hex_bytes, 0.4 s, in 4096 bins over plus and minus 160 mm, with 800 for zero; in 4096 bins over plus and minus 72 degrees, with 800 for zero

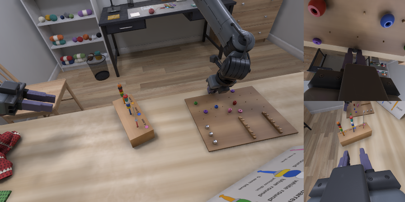R -360 321 348, 83 52 19, 22 0 -98, 30. L 224 493 541, -8 87 49, -99 0 -15, 13. Base. Camera 512, -7 70 71, 99 10 0

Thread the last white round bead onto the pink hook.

800800800800800800ACF79680E7327F982880CFFF800800800
